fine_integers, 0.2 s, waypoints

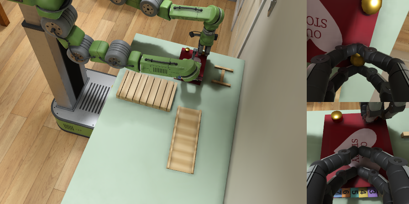R 633 -8 73, 3 71 -71, 100 -3 1, 0, tips 19 -5 146, 18 8 146, -18 5 145, -18 -8 145. L 672 104 64, 0 0 -100, -18 98 0, 0, tips 19 3 146, 18 -6 147, -18 -5 146, -18 5 146. Base. Camera 627 -961 1219, -9 51 -85, 96 26 6
63278,-769,7267,-17891,-17443,-7582,0,1858,-496,14608,1842,803,14620,-1842,538,14470,-1842,-763,14453,67195,10420,6361,-2786,31283,40,0,1902,333,14551,1842,-595,14682,-1842,-452,14578,-1842,489,14621,0,0,0

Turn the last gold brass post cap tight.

63000,-716,5780,-17895,-17366,-7397,0,1859,-230,14491,1842,474,14428,-1842,329,14491,-1842,-532,14480,67270,10379,6260,4509,31090,38,0,1882,-2029,13067,1842,3089,12091,-1842,2924,12282,-1842,-3003,12175,-8,-3,1
